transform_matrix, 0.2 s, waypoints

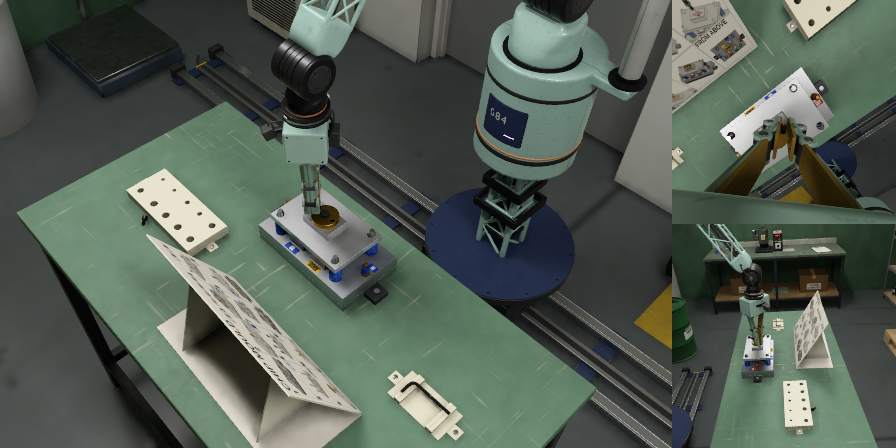R 769 -32 154, -1 -1 -100, -71 -71 1, 11. Base. Camera 1390 741 1198, -44 -50 -75, -74 67 -1
matrix: 0.706 -0.708 -0.013 0.769 -0.708 -0.706 -0.007 -0.032 -0.004 0.015 -1.000 0.154; gripper: 0.011
base: 0.000 0.000 0.000

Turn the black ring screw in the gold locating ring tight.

matrix: 0.418 -0.908 -0.005 0.766 -0.908 -0.418 -0.008 -0.034 0.005 0.008 -1.000 0.154; gripper: 0.000
